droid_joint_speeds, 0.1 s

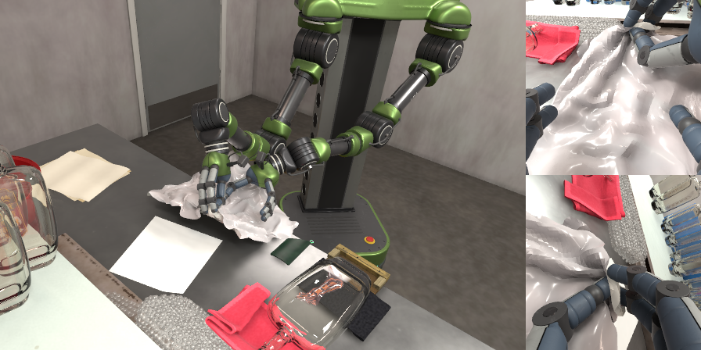R joints 42 36 97 31 -113 0, 659 -572 856, 91 -14 -39, 29 -45 84, 0, tips 0 -4 145, 12 3 146, -12 2 147. L joints -55 50 50 36 -32 60, 595 -492 808, 81 -51 -30, -56 -82 -10, 108, tips 0 63 145, 12 -62 147, -12 -61 147. Torso joints 335. Camera 1350 -570 1403, -83 13 -55, 11 99 7

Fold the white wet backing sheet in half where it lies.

[-0.01, -0.01, 0.00, 0.00, 0.01, 0.00, 1.00, 0.000, 0.000, 0.000, 0.000, 0.000, 0.000, 0.000, 0.000, 0.000, 0.02, 0.22, -0.59, 0.46, 0.27, -0.52, 0.14, 0.000, 0.000, 0.000, 0.000, 0.000, 0.000, 0.000, 0.000, 0.000, 0.000]
